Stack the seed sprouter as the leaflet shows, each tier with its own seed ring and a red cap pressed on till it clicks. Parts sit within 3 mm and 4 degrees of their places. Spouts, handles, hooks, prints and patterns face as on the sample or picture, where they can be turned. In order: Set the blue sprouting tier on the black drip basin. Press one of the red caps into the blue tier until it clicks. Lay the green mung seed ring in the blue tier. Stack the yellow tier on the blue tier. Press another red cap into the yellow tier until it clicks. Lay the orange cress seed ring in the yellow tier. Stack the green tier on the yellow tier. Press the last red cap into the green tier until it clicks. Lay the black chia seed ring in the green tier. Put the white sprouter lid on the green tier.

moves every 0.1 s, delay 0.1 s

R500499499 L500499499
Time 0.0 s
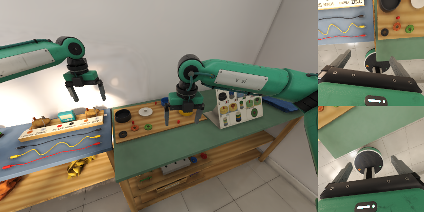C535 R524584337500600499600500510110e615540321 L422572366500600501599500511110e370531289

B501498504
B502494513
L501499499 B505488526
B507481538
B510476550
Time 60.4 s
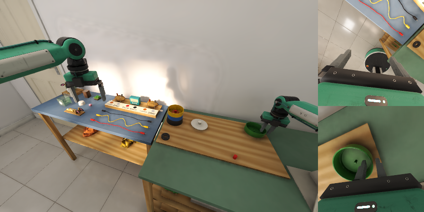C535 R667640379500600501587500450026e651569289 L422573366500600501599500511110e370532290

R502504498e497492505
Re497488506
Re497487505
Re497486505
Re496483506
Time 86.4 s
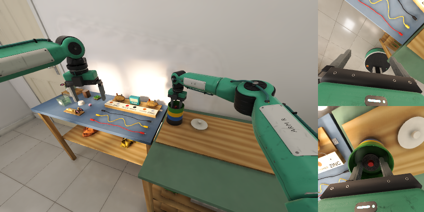C535 R530620413500600500587500451047e581552335 L422572365500600501599500510110e370531289

hold
R501500498500500500514
hold
hold
hold
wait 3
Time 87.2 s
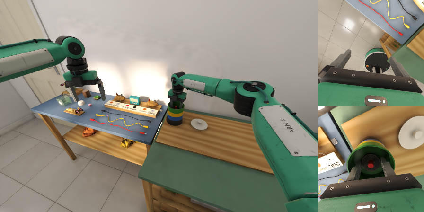C535 R530622413500600500587500451061e581552336 L422572365500600501599500511110e370531289

hold
R500496499
R500486499
R501472499
R502457498
R506450496
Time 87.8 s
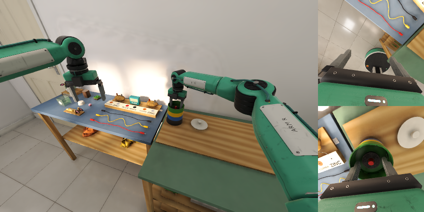C535 R530616413500600500587500451061e581550335 L422572365500600501599500511110e370531289

R520461492
R537479488
R549500485
R552512484e543502486
R552520483e541506486
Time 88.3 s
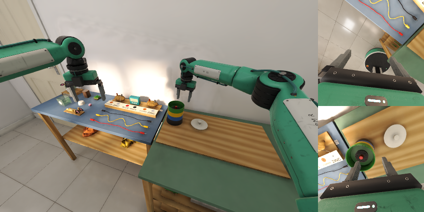C535 R543602410500600501587501451061e594542331 L422572365500600501599500511110e370531289

R550521483e539509485
R546525484e534512486
R541532487
R528543491
R515549495
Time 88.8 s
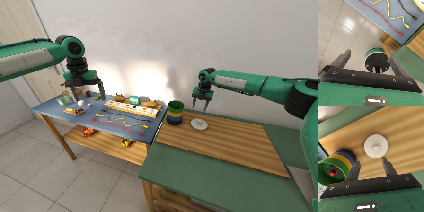C535 R567614402500600500587501451061e615546322 L422571365500600501599500511110e369531289

R505545497
R501533499
R500517499
R500505499
hold
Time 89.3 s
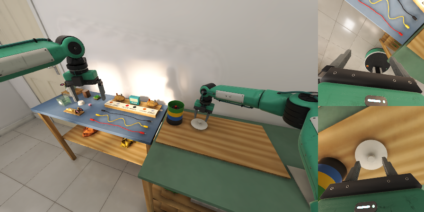C535 R571634401500600500587500451061e617555322 L422571365500600501599500511110e369531289

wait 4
R499498499
hold
hold
hold
R500507498500500500483
